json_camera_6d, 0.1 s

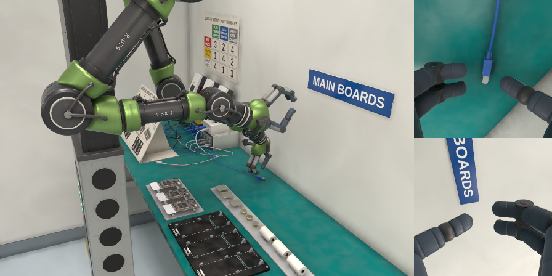R 237 -93 1011, 92 -31 25, -18 -88 -44, 21, tips 0 -20 129, 12 18 131, -12 19 131. L 218 140 1559, 0 93 37, 68 -27 69, 34, tips 0 27 130, 12 -25 131, -12 -25 131. Base. Camera 1557, 0 -93 -38
{"right": {"position": [0.237, -0.093, 1.011], "rotation": [-0.359, -0.352, 0.864, -0.182, -0.882, -0.435], "gripper": 0.021, "thumb": [0.000, -0.020, 0.129], "index": [0.012, 0.018, 0.131], "middle": [-0.012, 0.019, 0.131]}, "left": {"position": [0.218, 0.140, 1.559], "rotation": [-0.737, -0.253, 0.626, 0.675, -0.272, 0.686], "gripper": 0.034, "thumb": [0.000, 0.027, 0.130], "index": [0.012, -0.025, 0.131], "middle": [-0.012, -0.025, 0.131]}, "base": [0.000, 0.000, 0.000]}

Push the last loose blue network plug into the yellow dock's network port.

{"right": {"position": [0.237, -0.093, 1.011], "rotation": [-0.359, -0.352, 0.864, -0.183, -0.882, -0.435], "gripper": 0.021, "thumb": [0.000, -0.020, 0.129], "index": [0.012, 0.018, 0.131], "middle": [-0.012, 0.019, 0.131]}, "left": {"position": [0.219, 0.170, 1.568], "rotation": [-0.727, -0.257, 0.636, 0.686, -0.272, 0.675], "gripper": 0.036, "thumb": [0.000, 0.027, 0.130], "index": [0.012, -0.026, 0.131], "middle": [-0.012, -0.026, 0.131]}, "base": [0.000, 0.000, 0.000]}
